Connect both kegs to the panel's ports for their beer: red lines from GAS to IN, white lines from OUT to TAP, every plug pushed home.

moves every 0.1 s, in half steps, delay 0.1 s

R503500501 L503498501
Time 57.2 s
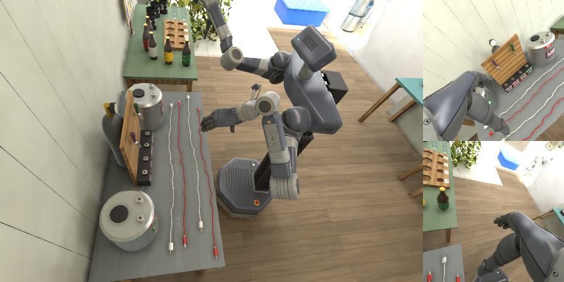C554 R519665567488599500554507584096t515488623i521606624m504606625r487607622l472604602e545650485 L528662382492599511599509489096t515512623i521394624m504394625r487393622l472396602e588667325

R503494501 L503492501
R503480501e499482503 L503478501e498480501
R504464503e499464503 L504464503e498464501
R504456503e499458503 L504458503e498458501
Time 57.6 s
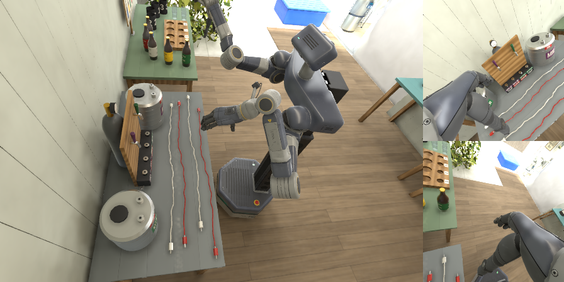C554 R519661567488599500554507584096t515488623i521606624m504606625r487607622l472604602e546646485 L528657382492599511599509489096t515512623i521394624m504394625r487393622l472396602e588662325

R504462503e498462501 L504462503e498464501
R503474501e499472498 L503472501e498474501
hold
hold
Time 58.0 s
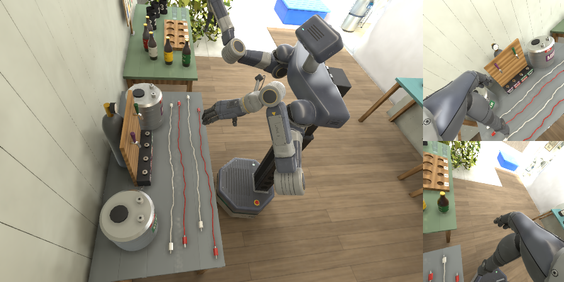C554 R519655567488599500554507584096t515488623i521606624m504606625r487607622l472604602e545640485 L528652382492599511599509489096t515512623i521394624m504394625r487393622l472396602e588657325

hold
hold
L504498503
B502500501
B509502505
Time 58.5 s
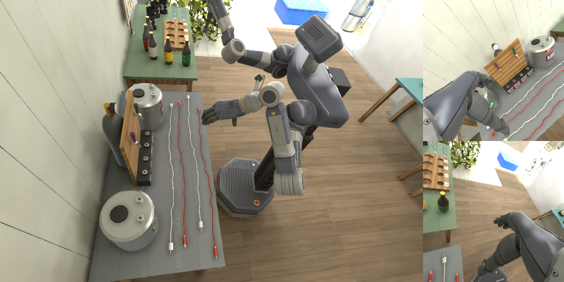C554 R519655567488599500554507584096t515488623i521606624m504606625r487607622l472604602e545640484 L528652382492599511599509489096t515512623i521394624m504394625r487393622l472396602e587657325

B520506512
B530510518
B539512523
B545514527
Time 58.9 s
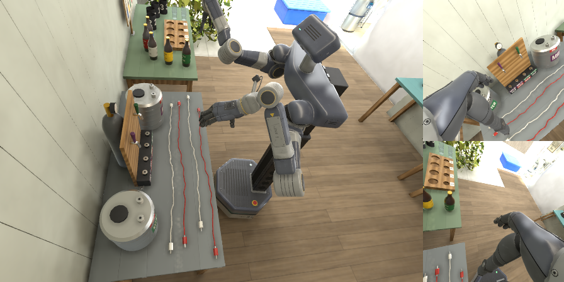C554 R506655560487599499550507586096t515488623i521606624m504606625r487607622l472604602e531640477 L522651376491599510599509494096t515512623i521394624m504394625r487393622l472396602e581657319

B548515528
B546514527
B542513525
B535511522
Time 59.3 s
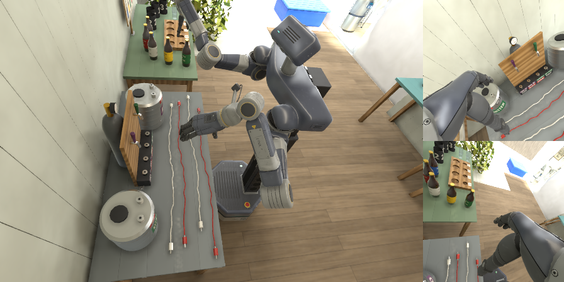C554 R474656543488599498543507590096t515488623i521606624m504606625r487607622l472604602e509640463 L506652360491599510600509502096t515512623i521394624m504394625r487393622l472396602e572657310

B526508516
B515504509
hold
hold
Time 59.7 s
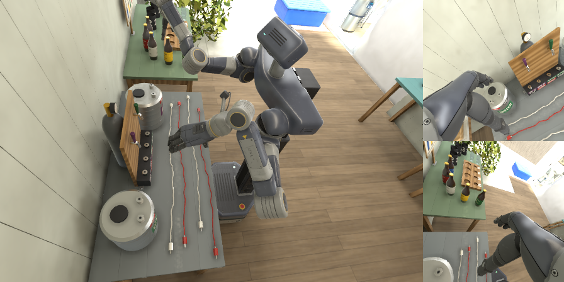C554 R460655533488599498539507592096t515488623i521606624m504606625r487607622l472604602e501640457 L500652352491599509599509506096t515512623i521394624m504394625r487393622l472396602e569657306

hold
hold
hold
hold
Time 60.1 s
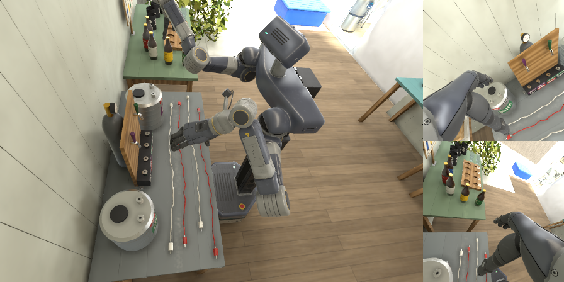C554 R462655534488599497539507592096t515488623i521606624m504606625r487607622l472604602e501640457 L502652353490599509599509506096t515512623i521394624m504394625r487393622l472396602e569657306

hold
hold
hold
hold
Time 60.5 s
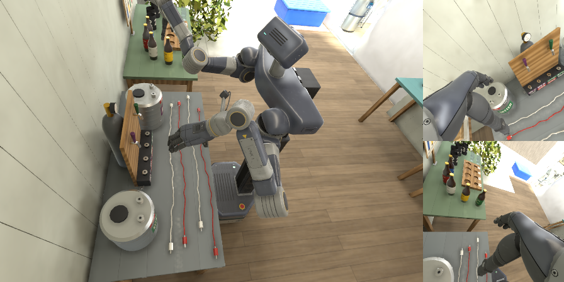C554 R461655534488599498539507592096t515488623i521606624m504606625r487607622l472604602e501640457 L500652353491599509599509506096t515512623i521394624m504394625r487393622l472396602e569657306

R501500502 Li498500500m500513500r500505501
Li496500500m500539491r500528499l501515506
Li495500500m501556468r501560478l505546502
Lm502547454r502559452l507563478
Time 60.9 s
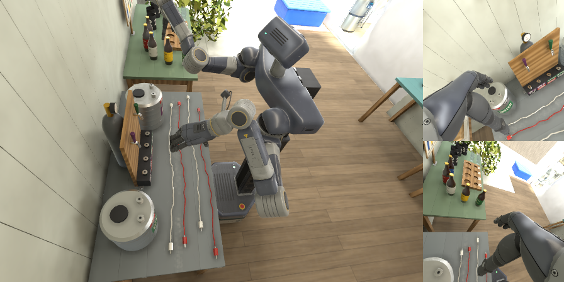C554 R461655534488599498539507592096t515488623i521606624m504606625r487607622l472604602e501640457 L501652353491599509599509506089t515512623i518395624m504421621r487412622l472404606e569657306

Li498500500m502523460r504535447l506547454
Lr502508466l504519457
Lm501501492l500500479
L501500502l500499493
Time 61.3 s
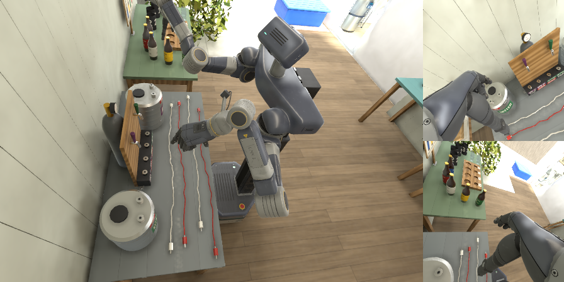C554 R461655534488599498539507592096t515488623i521606624m504606625r487607622l472604602e501640457 L501652353491599509599509506072t515512623i516395624m506456576r490460568l479462564e569657306

Lm500500499r500500499
Ri498500500m500487500r500495501
Ri496500500m500461491r500472499l501485506
Ri495500500m501443468r501440477l505454502
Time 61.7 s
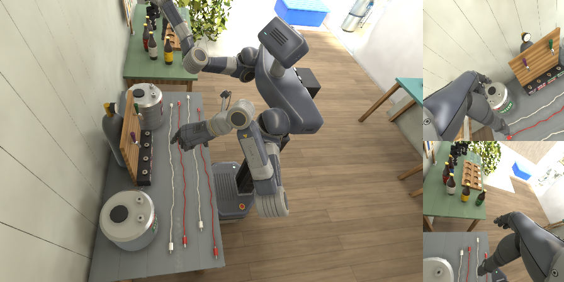C554 R461655534488599498539507592096t515488623i521606624m504604625r487606622l472604602e501640457 L500652353491599509599509506072t515512623i516395624m506456574r490460566l478461560e569657306

Rm502453454r502441452l507437478
Ri498500500m502477460r505466447l506453454
Rr503492468l504481457
Rm501499492r500499492l500500479
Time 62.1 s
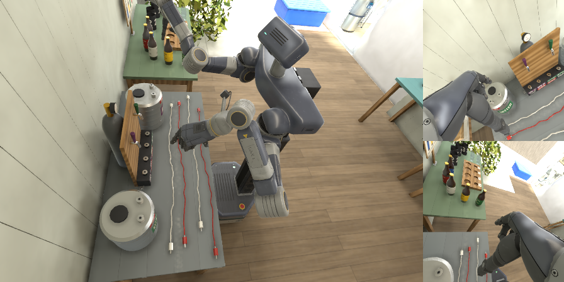C554 R461655534488599498539507592071t515488623i516604624m506544578r490540572l478538573e501640457 L501652353491599509599509506072t515512623i516395624m506456574r490460566l478461560e569657306

Rr500500498l500501493
Rm500500499r499500497l501500497
L500498500
L497500495499502503500
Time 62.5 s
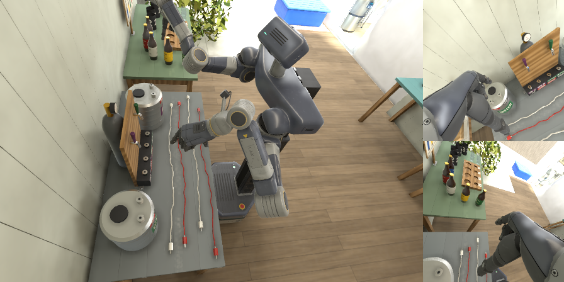C554 R461655534488599498539507592072t515488623i516605624m507543574r490540568l478539560e501640457 L500652353491599509599509506072t515512623i516395624m506456574r490460566l478461560e569657306

L493502490499504507500e488530499
L489504483498506510500e480542501
L483508477498506513500e480550504
L481512472496506514500e482558505
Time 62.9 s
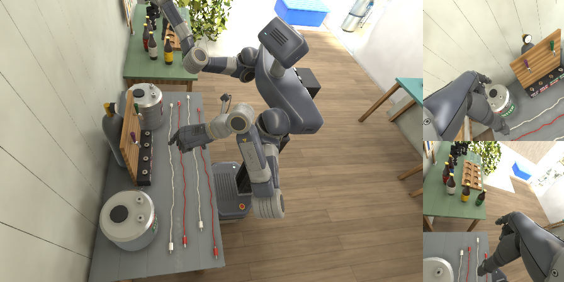C554 R461655534488599498539507592072t515488623i516605624m506544574r490540566l479539559e501640457 L498653350486599509599514503072t515512623i516395624m506456574r490460566l478461560e566665306

L479516468494504514500e480566508
L478522462495504516500e473578517
L477530456494502514500e475586522
L476540454493500513500e477588530
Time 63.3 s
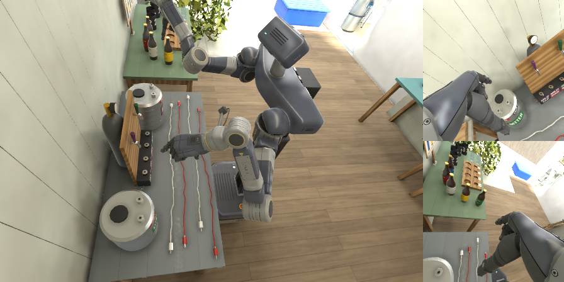C554 R461656534488599498539507592072t515488623i516605624m506544574r490540566l479539559e501640457 L492657341475597507597525498072t515512623i516395624m506456574r490460566l478461560e561682310

L477550451490498512500e479590538
L482562449491496509500e483592545
L487572450491494505500e487592552
L491582453490492498500e488586558
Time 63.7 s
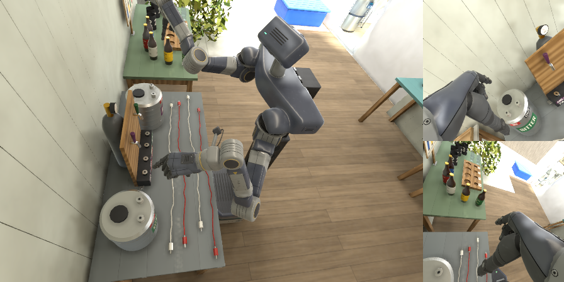C554 R461655534488599498539507592072t515488623i516605624m506544574r490540566l479539559e501640457 L487670330468595501595532499072t515512623i516395624m506456574r490460566l478461560e558702319

L497592456490492494500e493580565
L505600463490492489500e501576567
L514604470491494487500e507570569
L519604476489494483500e509560568
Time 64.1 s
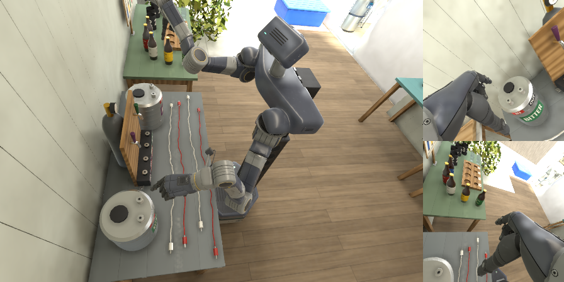C554 R461655534488599498539507592072t515488623i516605624m506544574r490540566l479539559e501640457 L486691320473596493596527502072t515512623i516395624m506456574r490460566l478461560e558719334

L525602482490496481500e512552566
L530596489492498480500e514544561
L533586494493498479500e516536555
L533574498494498480500e514528549
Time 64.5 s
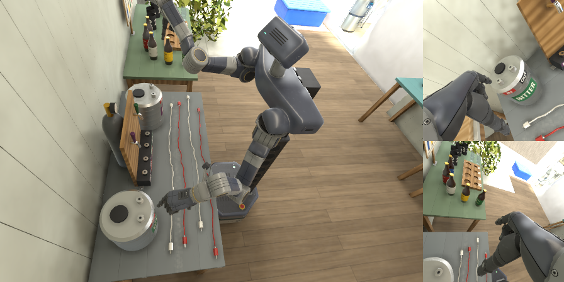C554 R461655534488599498539507592072t515488623i516605624m506544574r490540566l479539559e501640457 L491711316486598486599515503072t515512623i516395624m506456574r490460566l478461560e561727345

L530562500493500483500e513522541
L526548502495500487500e511516530
L520532503497500490500e508510520
L511516503
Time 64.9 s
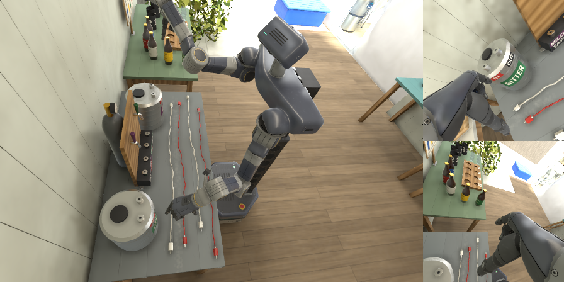C554 R461655534488599498539507592072t515488623i516605624m506544574r490540566l479539559e501640457 L499726316499598482600501503072t515512623i516395624m506456574r490460566l478461560e564733355

L505506502
hold
hold
hold
hold
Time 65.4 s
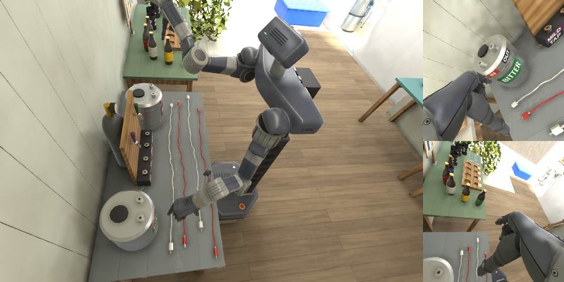C554 R461655534488599498539507592072t515488623i516605624m506544574r490540566l479539559e501640457 L500728316500598482600500503072t515512623i516395624m506456574r490460566l478461560e565733356

hold
L504496503
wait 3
R487516505509496500500t500508501i500492501 L500502500499500498500t500492501i500508501
R472534510520494499500t500512501i500489501 L499508498497500499500t500488501i500511501
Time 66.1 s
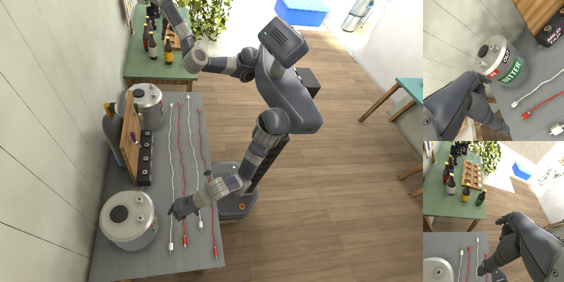C554 R461655534488599498539507592072t515488623i516605624m506544574r490540566l479539559e501640457 L500728316500598482600500503072t515512623i516395624m506456574r490460566l478461560e565733356

R459550513528490497500t500512501i500488501 L499512498496500500500t500488501i500512501
R452558516533488498500t500513500i500487500 L499514498495500498500t500488500i500513500
R452560516534488500500t500513500i500486500 L499514498495500498500t500487500i500514500
R457558516534488500500t500513500i500487500 L496514497495500498500t500487500i500513500
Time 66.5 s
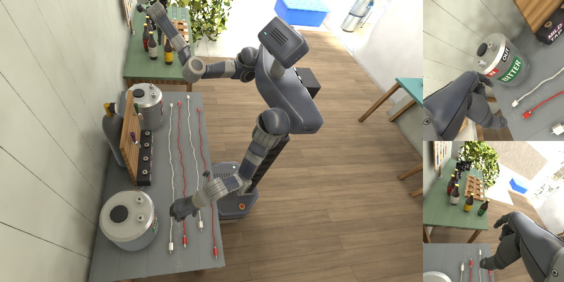C554 R451667538489598519531485594047t515504624i516588625m506544574r490540566l479539559e499657452 L499730315502598479600499503047t515496624i516412625m506456574r490460566l478461560e566734358

R462558518536486499500t500512500i500487500 L498516496493500499500t500488500i500513500
R466558520536486499500t500511500i500489500 L498518496493500499500t500489500i500511500
R470554520534486500500t500509500i500495500 L496520497493500499500t500491500i500505500
R474552523534486500500t500498500 L495520496491498500500t500501500
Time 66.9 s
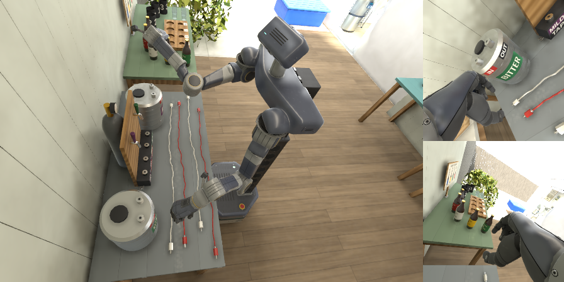C554 R442679543487589543522460589025t515519624i516573625m506544574r490540566l479539559e501675450 L498734314503597474600498503025t515482624i516427625m506456574r490460566l478461560e568735360

R481550524533484498500t500506499i500490499m500500499r500501499l500500499 L496522497491498500500t500494499i500510499m500500499r500500499l501500499
R486548525533484498500t500502500i499498500m499500500r500501500l500500501 L496522497490500498500t500498500i499502500m499500500r499500500
R491546525534484500500t501512498i501491498m500500499r500501499l500500499 L495524496492500497500t501489498i501509498m500500499r500500499
R494544528533484498500t500501500i500504500m500500501r500500501l500500501 L495524496492500497500t500499500i500496500m500500501r500500501
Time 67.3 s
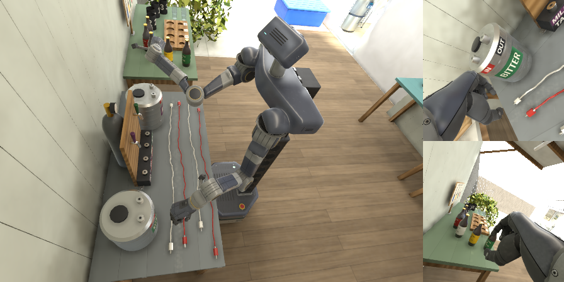C554 R437690548482576562511439578018t515523624i515568625m506544574r490540566l479539559e506694452 L497740313504595468600497504018t515477624i515432625m506456574r490460566l479461559e570736364

R501540531532482497500 L495524496490500498500
R508536532532482497500t499496501i499505501 L495524496491500500500t499504501i499495501
R513532534532482497500 L495522496491498500500
R519528535532484497500 L497522495490498498500
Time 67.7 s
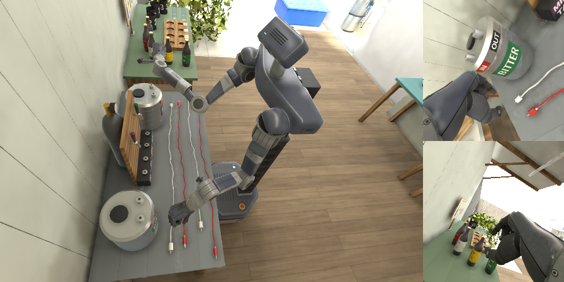C554 R437697554475562575501423564018t515524624i516570625m506544574r490540566l478539560e512707456 L495744311505593462600497504018t515476624i516430625m506456574r490460566l479461559e571737366

R526526536531484495500 L495522496490500498500
R530524536532482492500 L495524496491500500500
R537520537533482489500 L495524496493500499500
R543518534530484489500 L495524496493500499500
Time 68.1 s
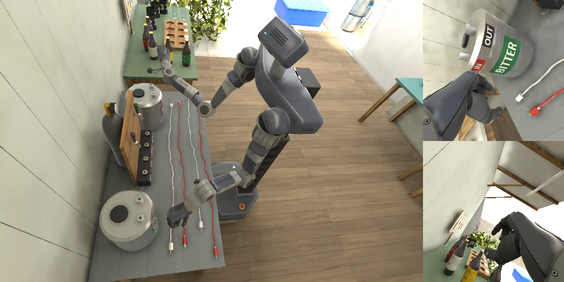C554 R442703563466541585488409540019t515523624i515571625m506544575r490540566l478539560e528726468 L494750310506589456600496506019t515477624i515429625m506456574r490460566l479461559e573738370

R548518531528484485500 L494524494490500498500
R552516529529484482500 L494524494490500498500
R555514523528484481500 L494524494490498498500
R559516517526484480500 L497524495491498500500
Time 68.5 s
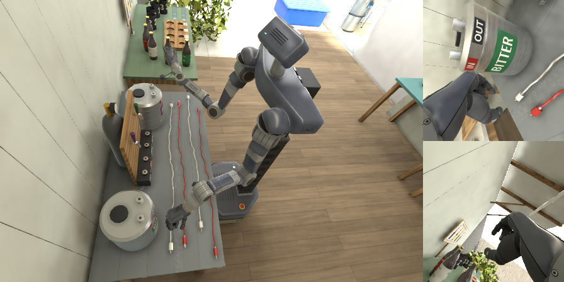C554 R452706570460527588473405516019t515523624i515571625m506544575r490540566l478539560e545735478 L493756308508586450600495506019t515477624i515429625m506456574r490460566l479461559e575738371

R556518507524484476500 L497524495493500499500
R550520496521486475500 L494524494493500499500
R536524483517486473500 L494524494490500498500
R521530471514484470500 L495522496490500498500
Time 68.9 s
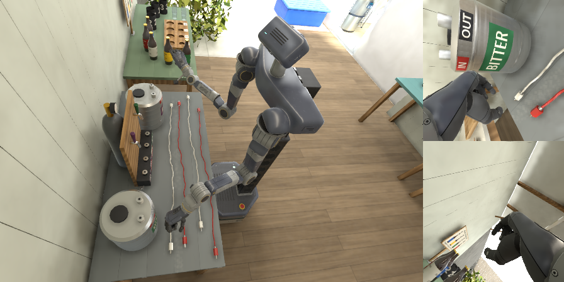C554 R463710570454520587455411497019t515523624i515571625m506544575r490540566l478539560e562738483 L491761307509583445600494507019t515477624i515429625m506456574r490460566l479461559e576738373

R504540464508484469500 L495522496493500499500
R487548459503484467500 L497520495493500499500
R477556456497486465500 L497520495493498499500
R474562455496488466500 L495520496493498499500
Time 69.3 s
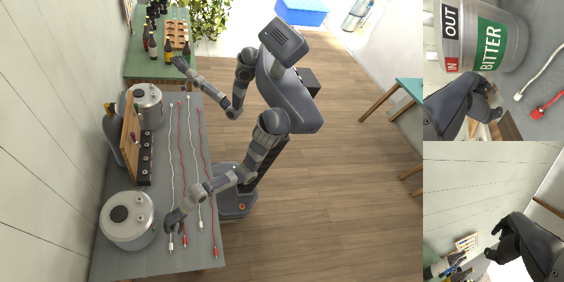C554 R463719563450526582438423487019t515523624i515571625m506544575r490540566l478539560e568739482 L490765305510580440600494507019t515477624i515429625m506456574r490460566l479461559e576738374

R474568455493490465500 L496518497493500499500
R475570457492492463500 L498516496495500498500
R478572453492494463500 L498514496496500500500
R485576454490496464500 L497514495494500501500
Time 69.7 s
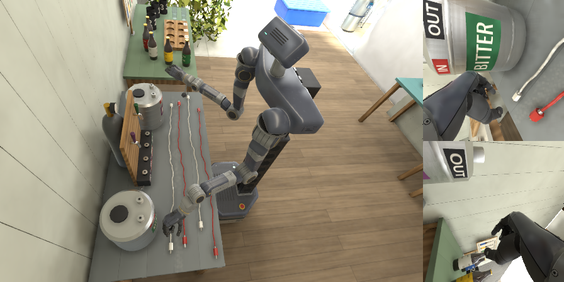C554 R457734553453543577420442485019t515523624i515571625m506544575r490540566l478539560e569739483 L489769304511576436599493509019t515477624i515429625m506456574r490460566l479461559e576738374

R492576455490496464500 L498514496495500498500
R498576454492498463500 L499512498495500498500
R505574454495500464500 L498510496496500500500
R512572453495500464500 L499512498496500500500
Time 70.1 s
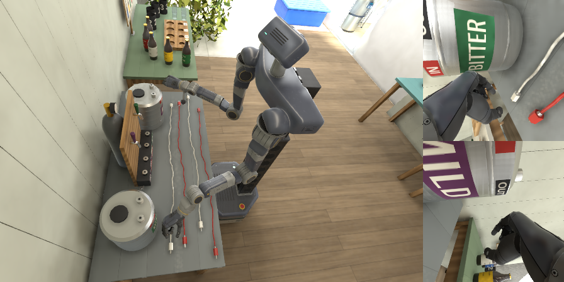C554 R455752543466559573407465486019t515523624i515571625m506544575r490540566l478539560e568739483 L488772303511574433599493509019t515477624i515429625m506456574r490460566l479461559e576738374

R519570454495500464500 L499510498
R522564457495502464500 L499508498497500499500
R525556462497502468500 L499506498
R524546469499502473500 L500506500498500501500
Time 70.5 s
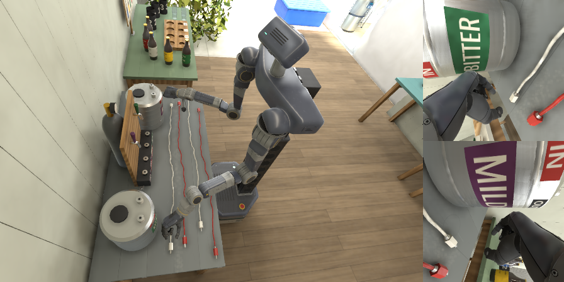C554 R459768533484569571401490487019t515523624i515571625m506544575r490540566l478539560e568739483 L488775303512572431599492509019t515477624i515429625m506456574r490460566l479461559e576738374

R519534476499502480500 L502504499498500501500
R514522484498502488500 L502504499497500499500
R509512491499500494500
R504504498
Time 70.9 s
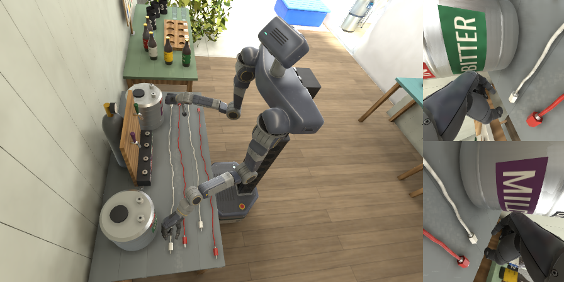C554 R464776527496571571401506489019t515523624i515571625m506544575r490540566l478539560e567739484 L488776302512571430599492509019t515477624i515429625m506456574r490460566l479461559e576738374

hold
R501498502500500500500
R502502504 L501502497
R497524515 L502524487
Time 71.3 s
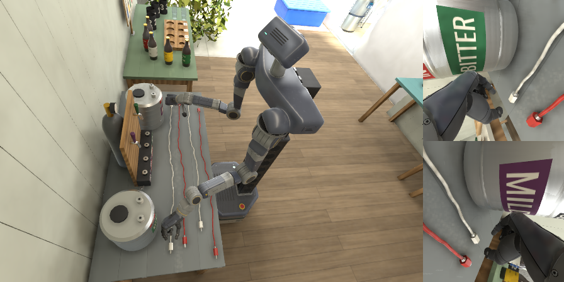C554 R464777528497571571401507488019t515523624i515571625m506544575r490540566l478539560e567739484 L487777302512570430599492509019t515477624i515429625m506456574r490460566l479461559e576738374

R492546527 L501548477500498500500
R489556526 L500560475
R492556523 L500558479
R496544514 L502546487
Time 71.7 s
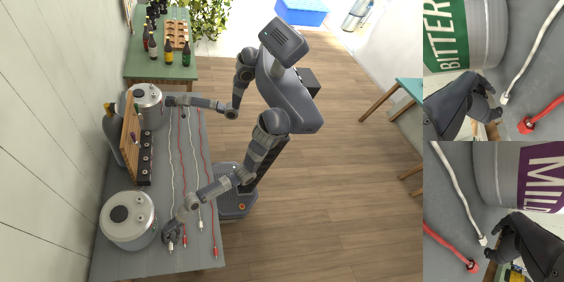C554 R462788533497571571401507489019t515523624i515571625m506544575r490540566l478539560e563739483 L487789297513570430599492510019t515477624i515429625m506456574r490460566l479461559e574738371

R500530504 L503530496
R503514501 L501514502
R503504501
hold
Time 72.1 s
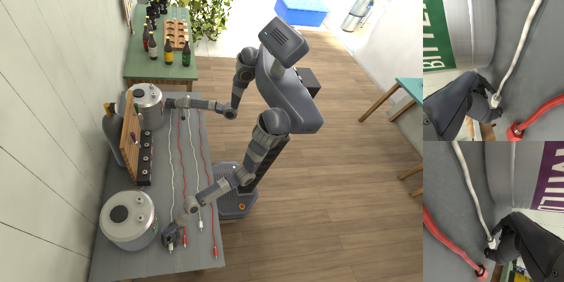C554 R461792533496571571401507488019t515523624i515571625m506544575r490540566l478539560e562738483 L487792297512570430599493510019t515477624i515430625m506456574r490460566l479461559e573738371

L503502501
Rt500505500i500497500 Lt500495500i500503500
Rt500506500i500496500 Li500504500
R503502501499500498500 Lt500495500
Rt500505500i500495500 Lt500496500i500505500
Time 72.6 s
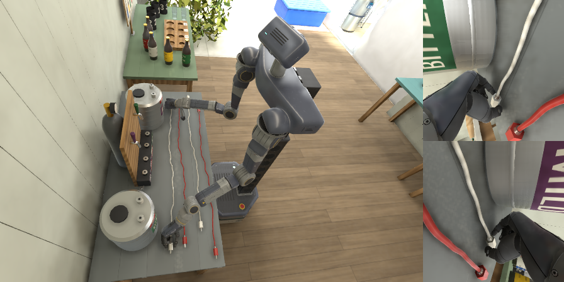C554 R461792533496571571401507488013t515528624i514569625m506544574r490540566l478539560e562738484 L487792297512570430599493510014t515473624i514431625m506456574r490460566l479461559e573738371

Rt500504500 Lt500496500i501505500
Rt500504500i501495500 Lt500496500i501505500
Rt500504500i501494500 Lt500496500i501506500
Rt500504500i501494500 Lt500496500i501506500
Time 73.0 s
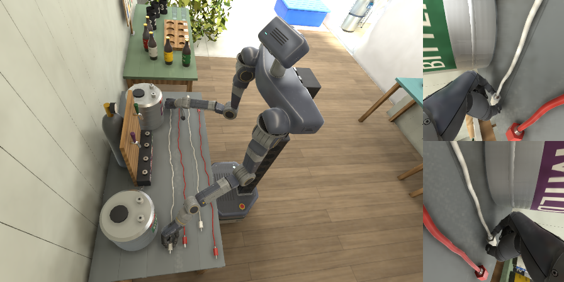C554 R461792533496571571401507488008t515532625i515567626m506544574r490540566l478539560e562738484 L487792297512570430599493510009t515469625i515434626m506456574r490460566l479461559e573738371

Rt501507498i502491498m500500499r500500499l501500499 Lt500494498i501508498r500500499
Rt502521492i504478492m500500497r500500497l501500497 Lt502480493i504521492m500500497r500500497l500499498
Rt504533484i507466484 Lt504468485i506533484l500500497
Rt504535482i506465482m500500497r500500497l501500497 Lt504465482i507534482m500500497r500500497
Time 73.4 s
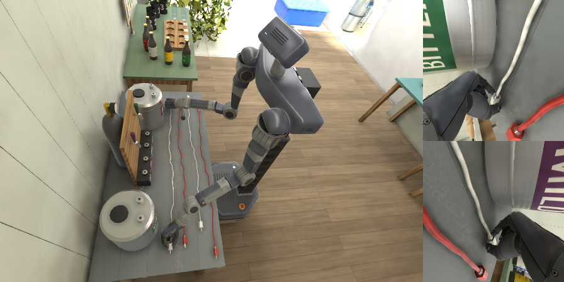C554 R461792533496571571401507488004t515534624i515563625m506544572r490540564l479539558e562738484 L487792297512570430599493510005t515467624i516438625m506456572r490460564l479460557e573738371

R504498500t504535482i507465482m500500497r500500497l501500497 L504500503t504465483i506534483m500500497r500500497l501500498
R507478496495504503500m500500497 L506480506506496503500m500500497r500500497l501499498
R511456490488508507500t504531485i506467485m500500497r500500497l500500498 L507456512511494508500t504469485i506531485m500500497r500500497l501499498
R516440478481510512500t502524490i504475490m500500497r500500497l500500498 L506432515515490515500t502476490i504524490m500500497r500500497l500500498
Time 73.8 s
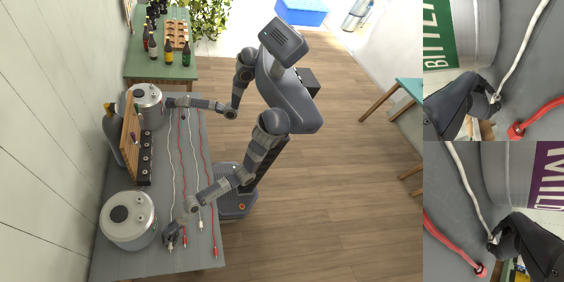C554 R462789533497573569401505490004t515535624i515563625m506544569r490540561l479539555e563739483 L488790298512573432599494512004t516466624i516438625m506456569r490460561l479460555e573738371

R522436468476514515500t501516494i503483494m500500497l500500498 L503422519520486517500t501484495i503516495m500500497l500500498
R524442465473516517500t500518494i503481494m500500497r500501497l500501498 L500422518524484519500i503515495m500500497r500499497l500500498
R525454462473514517500t501522492i504478492m500500497 L498430517525482521500m500500497l500499498
R529464460473514517500t502526489i505474489m500500497l500501499 L497438515524482519500t500483494m500500497
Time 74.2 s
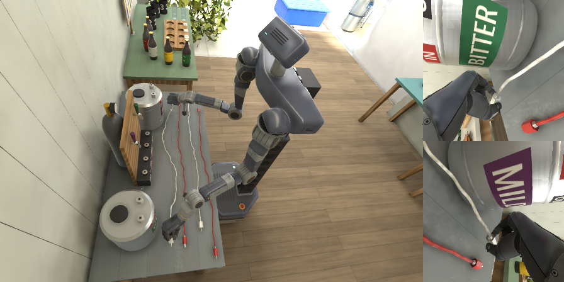C554 R466777525494583555400493501005t516534624i515563625m507544565r490540558l479540552e570739484 L488774302508583446597505522005t516467624i516437625m507456566r490460558l479460553e575738373

R529468460471516518500t502525490i504476491m500501498r500501499l500501499 L494440514524482519500
R530472459471514518500t501517494i503484495m500501498r500501499l500501499 L496442514525482521500m500499498r499499499l500499499
R529474457471514518500l500501499 L496446514525484521500
R529478457470514516500r499501499l500501499 L496448514525484521500
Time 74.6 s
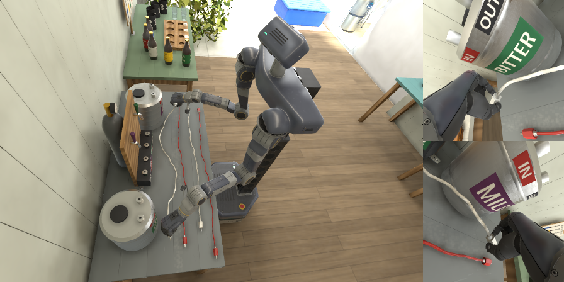C554 R473770514486593534403480516005t516534624i515563625m507545562r490541557l478541551e582737484 L486761306499594465591515538005t516467624i516437625m507455562r490459556l478459551e573738372

R532480458470514516500t500517494 L496448514524484519500r500498499
R532482458473514517500 L496448514524482519500
R531482456471514518500 L496448514525482521500
R529484456471514518500 L496448514525484521500
